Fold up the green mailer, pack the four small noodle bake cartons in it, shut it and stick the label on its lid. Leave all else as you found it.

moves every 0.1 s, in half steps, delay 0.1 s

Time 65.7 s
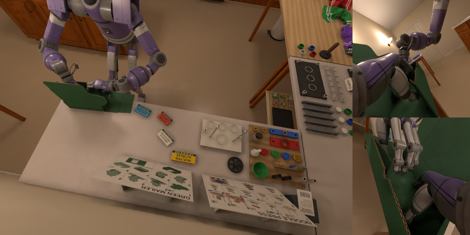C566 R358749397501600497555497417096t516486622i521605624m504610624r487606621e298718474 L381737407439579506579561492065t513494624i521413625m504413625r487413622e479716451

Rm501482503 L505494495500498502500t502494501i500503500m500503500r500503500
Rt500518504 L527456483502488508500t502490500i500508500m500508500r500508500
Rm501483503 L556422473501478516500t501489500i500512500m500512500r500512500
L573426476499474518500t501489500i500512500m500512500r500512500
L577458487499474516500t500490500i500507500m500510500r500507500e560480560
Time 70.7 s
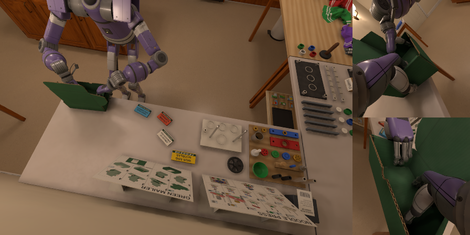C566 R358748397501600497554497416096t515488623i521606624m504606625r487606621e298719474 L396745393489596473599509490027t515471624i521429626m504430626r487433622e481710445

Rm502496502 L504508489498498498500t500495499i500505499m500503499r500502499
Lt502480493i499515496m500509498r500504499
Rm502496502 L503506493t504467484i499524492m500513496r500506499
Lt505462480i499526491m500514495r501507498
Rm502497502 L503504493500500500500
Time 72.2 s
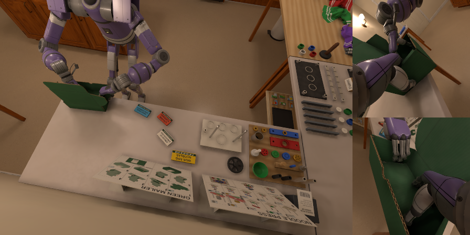C566 R358748397501600496554496416096t515487622i521606624m504606626r487606621e297719475 L398745392479594473598518487004t516460622i519442624m505441624r488439621e484710448

Rt498505501 Lt504468483i501517493m500508497r500504498
Rm503499501 L495498493486498501500t502475488i502512495m500505498r500504499
L494510489471496497500t501481492i501509497m500503499r500503499
L496516491469496498500t500484494i500507498m500502499
Rm503499501 L496522491477498498500t499487495i499505498
L496526491486498501500t499489496i500505498m500502499
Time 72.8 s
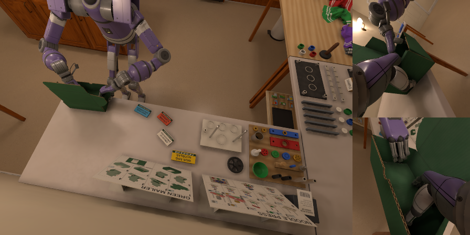C566 R358748398501600497554497416096t514488622i521606624m504607625r487606621e298718474 L398746391481588457598514486004t516460622i521441624m504440624r487439621e486710451

L498528492490500502500t499491497i500504499m500502500
L498528492t501490497i500505499r500501500
Rt500505501 Lt501490497m500502499
Lt501491497i500504499
Rm501496502 Lr500501500
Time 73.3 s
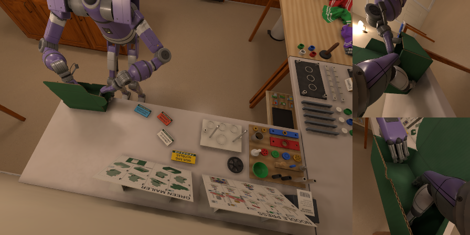C566 R358748398501600497555497416096t514488622i521606624m505608625r487606621e298718474 L397747391481586453598514486005t515461623i521441624m504440624r487439621e487711453

Rt500504501
hold
Rt501504501 Lt501492498m500501500
R498524502m501495501 L499520494
R498510502m500495501 L499508496
R501500496 L502500489
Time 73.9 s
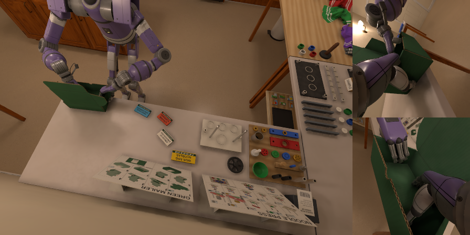C566 R358748398501600497555497417096t514489622i521606624m505608625r487606621e298718474 L397747391481586453598514486006t515461623i521441625m504439625r487438621e487711453

R510498478504502501500t501503501 L508498470496502501500m500502499
R519500460t501500500m500495501 L519500450496502501500t501491497i499505498m500503499
R526502446502504500500t500497500m500497501 L526500436496504501500r500503499
R531502439502506500500t500496500 L531500427496506501500
R532502435500506500500m500499501 L530500425498506500500t501492497i500506498m500504498
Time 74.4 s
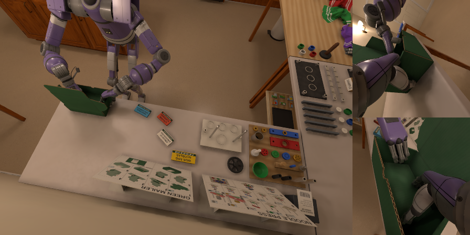C566 R362748389501600499553499415096t515490623i521606624m505604626r487606621e303718467 L402746380480586453598514483006t515460623i521440625m504439625r487437622e486710450

R529504437500506500500m500499500 L529500429498504500500
R526504446m499500500 L524500436
R519510462500504502500 L518500454498502500500
R510522480 L510500476
R501532494m500501500
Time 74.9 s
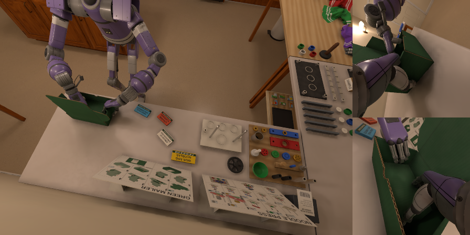C566 R369748375501600498550498413096t515488623i521606624m504604626r487606621e314715457 L408746365477586454597514479006t515460623i521441625m504439625r487437622e479709442

R496532503
Rm500504500
Rm500505500
Rm500506501
hold
Rt500502501m500507501
Rm499508501
Rm499509501 L502502498
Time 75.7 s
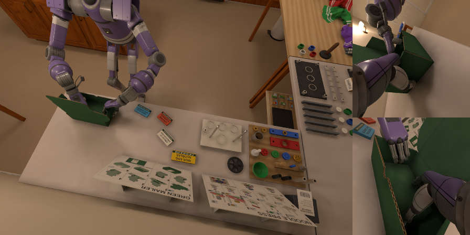C566 R369748375501600496549496413096t515487623i521606624m504603625r487606621e315716457 L408746365478586454597514479006t515461623i521441625m504439625r487437622e478708441

Rt501502501
Rm500510500
Rt501502501m499511500
L502500498t500493498i500504499m500503499r501503499
Rm499509500 L498488500511502492500t500497499i500502499m500501499r500501500
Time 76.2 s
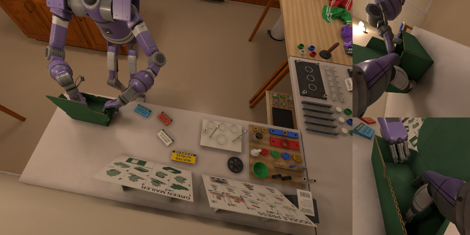C566 R369748375501600496549496413096t515487623i521606624m504607626r487606621e315716457 L408746365478586454597514479006t515460623i521441625m504439625r487437622e478709441

L494470503527504483500t500501500i500499500m500499500r500499500
Rt501503501m500503500 L496444499546502475500
Rm500499500 L500428492557498471500t500501499i500498500m500497500r500497500
Rm500496500 L510420488548498474500t500501500i500498500m500497500r500497500
Rm500494501 L518426488530498484500t500505500i500496500m500495500r500495500
